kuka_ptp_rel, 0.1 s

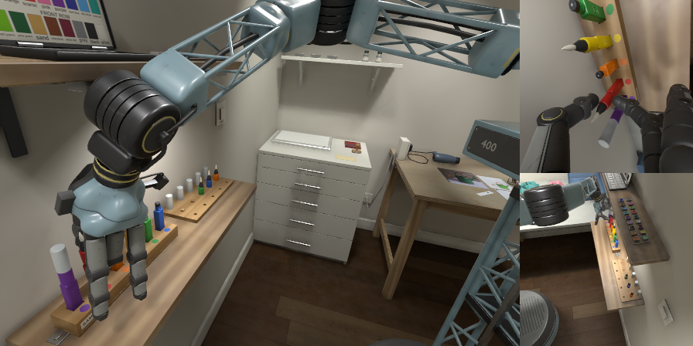R joints 28 78 65 88 74 -60 106, 914 87 117, 44 -13 -89, -69 58 -42, 22, tips 0 -25 175, 30 111 168, 0 21 177, -30 107 171. Torso joints 694. Base. Camera 643 451 443, -3 -91 -41, -100 0 7

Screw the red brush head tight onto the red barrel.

PTP_REL {A1 -0.21, A2 -0.41, A3 -0.43, A4 -0.02, A5 0.49, A6 0.25, A7 -8.83}
GRIP(22.6)
